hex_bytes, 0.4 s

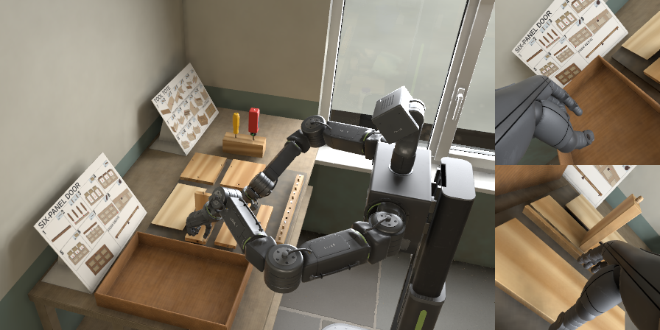R -30 1267 1411, 0 100 0, -96 0 27, 81, tips 12 -11 103, 18 89 104, 3 90 105, -11 90 102, -23 85 87. L -135 1093 1141, 0 100 -1, 96 -1 -28, 14, tips 13 -21 104, 13 -58 106, 5 -36 63, -9 -34 56, -18 -33 50. Base. Camera 2134, 1 58 81, 100 -2 0

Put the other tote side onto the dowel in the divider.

8068078E080F819803000800800800800800800800800800800800800800800800800800800800800800D52800800800800800800800800800800800800800800800800800800
